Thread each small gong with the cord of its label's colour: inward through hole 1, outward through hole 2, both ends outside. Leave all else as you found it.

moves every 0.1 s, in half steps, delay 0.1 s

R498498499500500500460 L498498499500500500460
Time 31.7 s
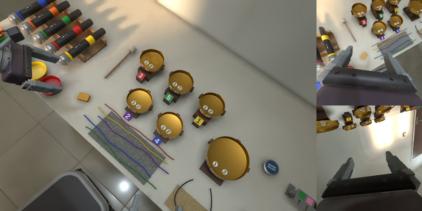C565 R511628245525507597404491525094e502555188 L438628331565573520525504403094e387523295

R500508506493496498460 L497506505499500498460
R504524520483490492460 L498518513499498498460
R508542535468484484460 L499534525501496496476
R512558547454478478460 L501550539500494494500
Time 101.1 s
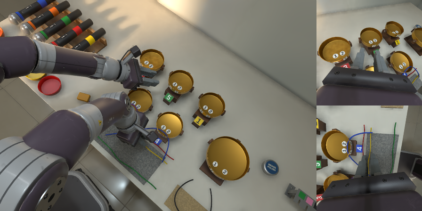C565 R503665289533593484457500410013e462564252 L512651346580556521525500403030e423574301

hold
hold
R503506495
R508518491
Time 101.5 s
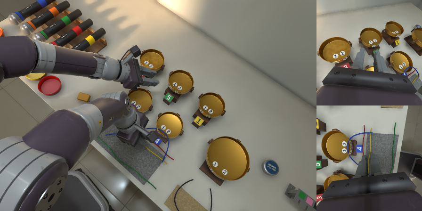C565 R503665289533593484457500410013e463564252 L512651346580556521525500403030e423574301

R517536487
R523548485
R523550485
R519544488
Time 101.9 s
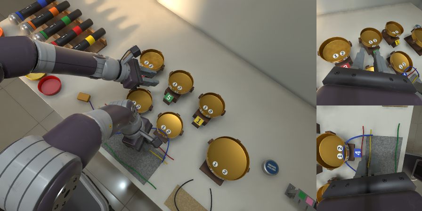C565 R508675287533593484457499410013e467570254 L512651346580556521525500403030e423574301

R512534492
R507526494499500498500
R501516498
R499508498
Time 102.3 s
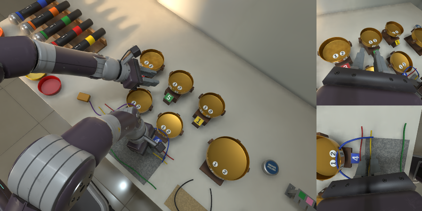C565 R510681285534593483457499410013e469573256 L512651346580556521525500403030e423574301

hold
hold
R499502498500500500487
hold
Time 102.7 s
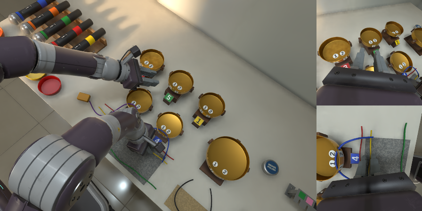C565 R510681286534593483457500410013e469574256 L512651346580556521525500403030e423574301

hold
hold
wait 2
L498496501506506498500
L496492507512514497500
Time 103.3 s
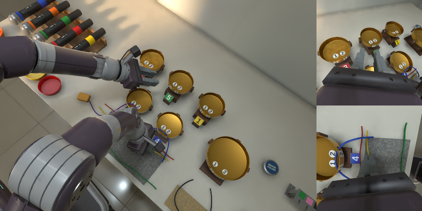C565 R510681286534593484457500410002e469574256 L512651346580556520524501403030e423575301

L492486515521526494500
L491484519529534492500
L492486517527530492500
L495490510517520495500
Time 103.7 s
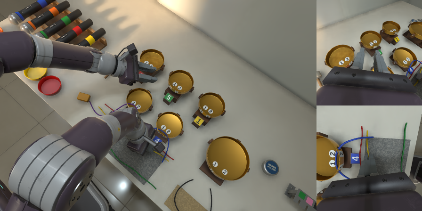C565 R510681286534593483457500410002e469574256 L510649349586549513505517402030e420577306

R499494502502498499500 L497494503507508496500
R500482506502496499500
R498458515501492498500
R497438524501488496500
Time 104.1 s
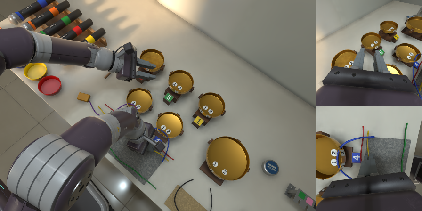C565 R510680287535593485458500409002e469573256 L510648350588547510500522403030e420578307

R496432530502486493500
R497436534502484493500
R498444551503474489500
R497450570501464483500
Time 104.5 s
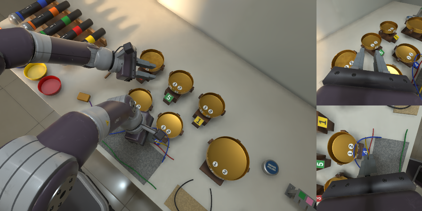C565 R509667293540591490468503405002e464566253 L510648350588546510500522403030e420577307

R496460580502458479500
R499466582501458477500 L498498501
R510474568501460477500
R526482547501464477500
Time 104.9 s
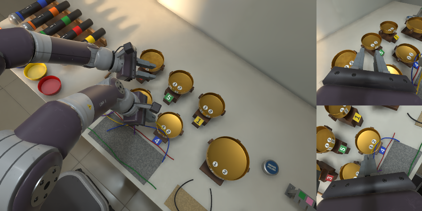C565 R509658310553585504498506400002e459566256 L510648350588547510500522403030e420577307

R551494518501468477500
R571502494500472479500
R577508479499476484500
R572514477498480486500
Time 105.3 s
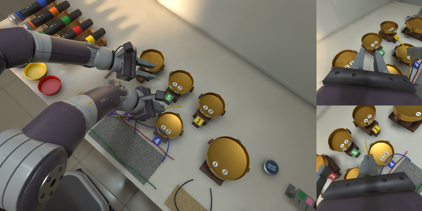C565 R519656315564575518523504403002e462568256 L510648351588546510500522402030e420578307

R557520481499486488500 L499498496
R538526489500492492500
R521522494
R510514497
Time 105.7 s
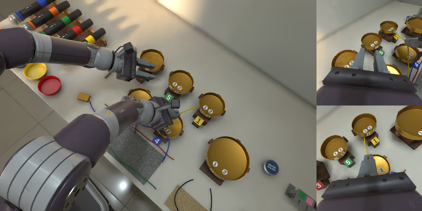C565 R532661312567570524534500406002e470572255 L510648350588547510500522403030e420577307

R503506497
hold
hold
hold
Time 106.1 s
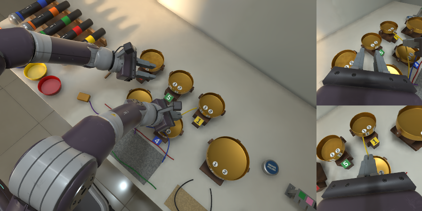C565 R533662312567570524534500406002e470573255 L510648350588547510500522403030e420577307

R501500498
R505502496
R505502496
R505502496
hold
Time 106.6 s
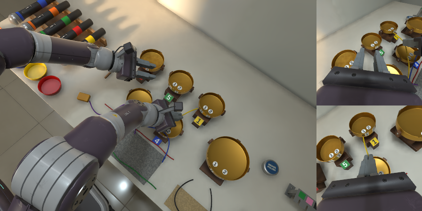C565 R534663312567570524534500406002e471573255 L510648350588547510500522403030e420577307

hold
hold
R499496498
R502496499
R504496501
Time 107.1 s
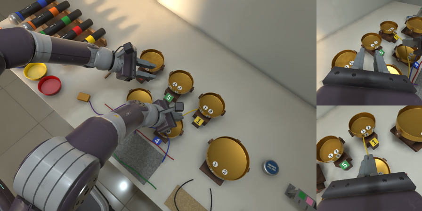C565 R535663312567570524534500406002e471573255 L510648350588547510500522403030e420577307

R507496502
R509498504
R511500503
R514502504
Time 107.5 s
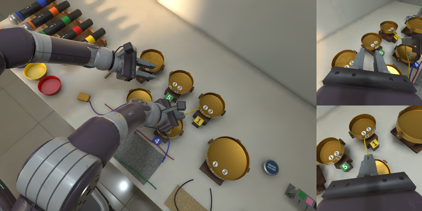C565 R536663313567570524533500406002e472574255 L510648350588547510500522403030e420577307

R517502508
R521502508
R524502510
R519502507
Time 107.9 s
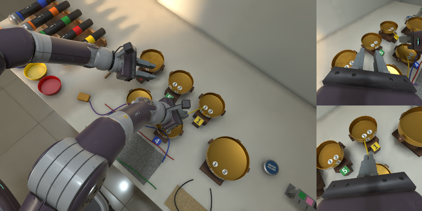C565 R541664315567570524533500406002e474579256 L510648350588547510500522403030e420577307

R511500503
R504498501
hold
hold
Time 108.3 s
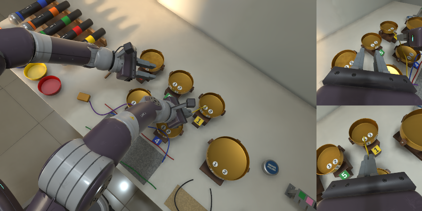C565 R544664316567570524534500406002e475580256 L510648350588547510500522403030e420577307

hold
R504498501
R514498504
R523498508
R528496511
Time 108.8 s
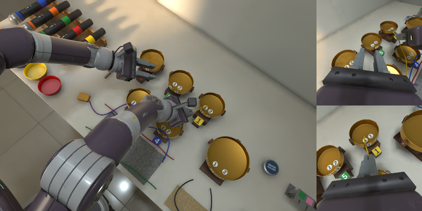C565 R545664317567570524534500406002e476582256 L510648350588547510500522403030e420577307

R529494514
R527494513
R517494509
R510494505
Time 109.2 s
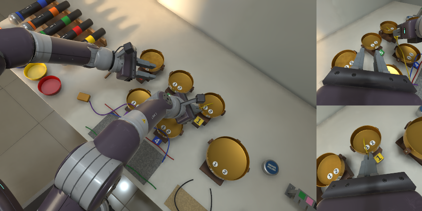C565 R551664320567570524533500406002e479587256 L510648350588547510500522403030e420577307

R504496501 L500500494494494502500
R501498498500500500511 L501504489489488505500
L506510484479476508500
R499496496 L506514477471468508500
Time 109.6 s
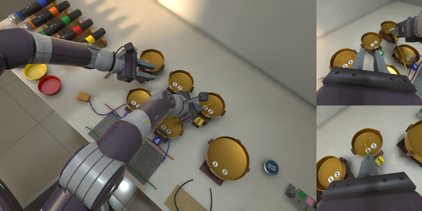C565 R553664321567570524534500406002e480589256 L510649350587549512504518402030e420577306

R497492497 L505512480475472507500
R497486497 L502508487483480505500
R495476497502498501500 L500504494492490502500
R497468497504496505500
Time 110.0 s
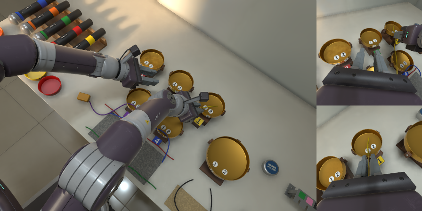C565 R553662321567570524534500406013e479588256 L512651346581556519523501403030e423575301

R505470496509494516500
R514476498516490527500
R520480498520486534500
R523484500522484533500
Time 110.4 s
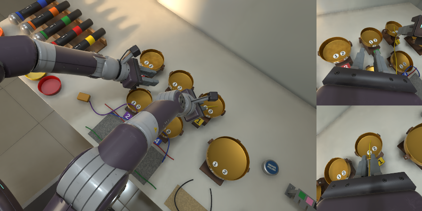C565 R554657321558575532537510408013e482583252 L512652346580556520524500403030e423575301

R517488501518488526500
R509490502512492519500
R502494499507494510500
hold
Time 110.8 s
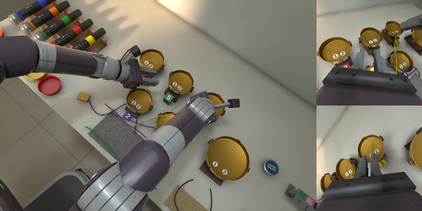C565 R559654321538580546541530414013e490586247 L512652346580556520524501403030e423575301

hold
R498498499
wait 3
R496498499
hold
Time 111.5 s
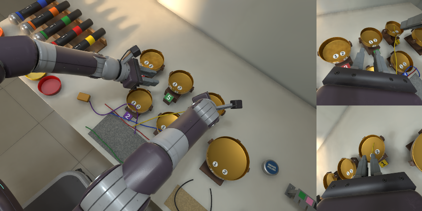C565 R558654321538580547541531414013e490586247 L512652346580556520524501403030e423575301

hold
hold
R499502498497500497500 L498498499
R500510500491502492500
R502520506485502486500
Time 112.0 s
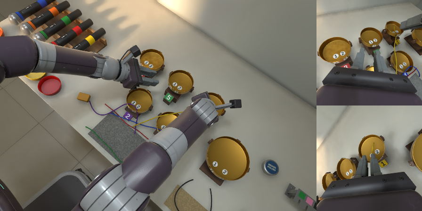C565 R559655321539580546542529414013e490586247 L512652346580556520524501403030e423575301

R503526510480502483500
R505526509483504484500 L498498499
R506522507488504489500
R507518504494502493500
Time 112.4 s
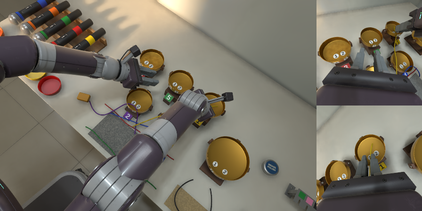C565 R560661323548581535542513410013e488595252 L512652346580556520524500403030e423575301

R507514504497500497500
R505510503
R500506500
hold
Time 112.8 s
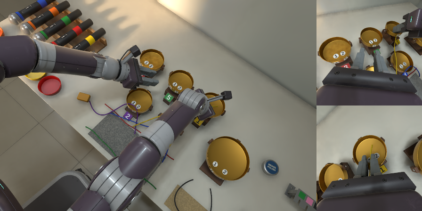C565 R562664324550581532542510410013e488607253 L512652346580556520524501403030e423575301

hold
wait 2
R497498497500500500487
hold
hold
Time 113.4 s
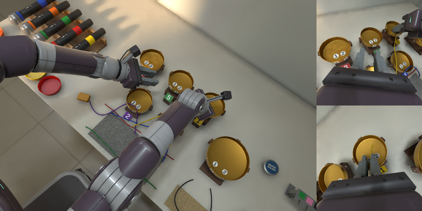C565 R562664325550580532542510410003e488608253 L512652346580556520524501403030e423575301

R496498495
hold
hold
hold
